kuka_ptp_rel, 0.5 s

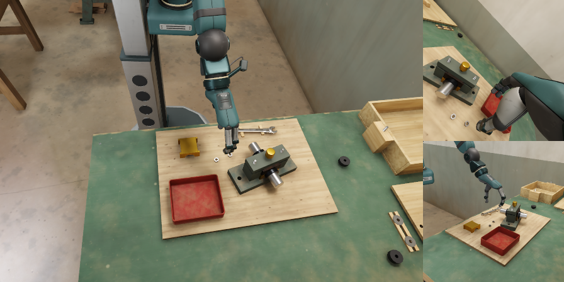R joints 77 30 112 -2 0, 208 -556 148, 1 -6 -100, 23 -97 6, 68, tips 15 5 125, 21 88 126, 4 88 125. Torso joints 694. Base. Camera 120 -972 725, 7 57 -82, 100 -3 7

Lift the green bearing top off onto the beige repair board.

PTP_REL {A1 -5.75, A2 1.32, A3 2.31, A4 -16.44, A5 -0.07}
GRIP(50.4)
SET_thumb({thumb_x 0.1, thumb_y 7.0, thumb_z -0.5})
SET_index({index_x 0.0, index_y -5.2, index_z -0.5})
SET_middle({middle_x 0.0, middle_y -3.3, middle_z -0.4})
